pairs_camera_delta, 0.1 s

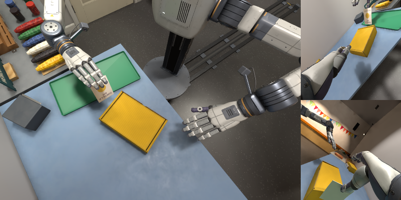R -187 -74 570, 45 74 49, 52 23 -82, 96, tips 15 -7 123, 21 105 124, 4 106 125, -12 107 122, -28 103 103. L 211 74 581, -10 37 92, 95 -25 21, 29, tips 56 -104 74, 26 -143 96, 4 -153 102, -18 -144 98, -40 -123 85. Base. Camera 1537, 5 -36 -93

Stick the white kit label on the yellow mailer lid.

R: position x=+4 y=+4 z=-6 rotation rx=-0.9 ry=+0.5 rz=-1.8 thumb thumb_x=+0 thumb_y=+0 thumb_z=+0 index index_x=+0 index_y=+0 index_z=+0 middle middle_x=+0 middle_y=+0 middle_z=+0 ring ring_x=+0 ring_y=+0 ring_z=-1 little little_x=-1 little_y=+2 little_z=+0 | L: position x=-1 y=+1 z=+0 grip=-1 thumb thumb_x=+0 thumb_y=-1 thumb_z=+0 index index_x=+1 index_y=+0 index_z=+0 ring ring_x=+0 ring_y=+0 ring_z=+0 little little_x=+0 little_y=+1 little_z=+0 | base forward=+0 left=+0 turn_left=+0.0
